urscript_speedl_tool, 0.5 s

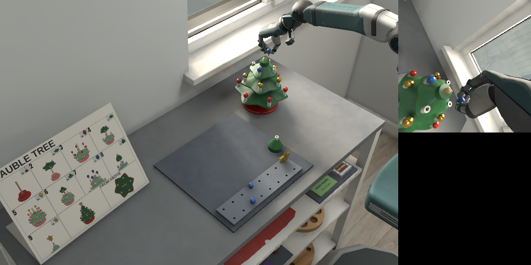R 257 966 1474, 12 97 21, -86 0 51, 9, tips 15 35 124, 24 59 125, 6 59 125. Camera 1195, 0 68 73, 100 0 0

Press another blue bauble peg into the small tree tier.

speedl(in_tool([0.003, 0.000, 0.016, 0.01, 0.01, 0.00]), a=5)
rq_move(255)
set_thumb([-0.002, -0.013, 0.007])
set_index([0.001, 0.004, 0.003])
set_middle([0.000, 0.003, 0.002])
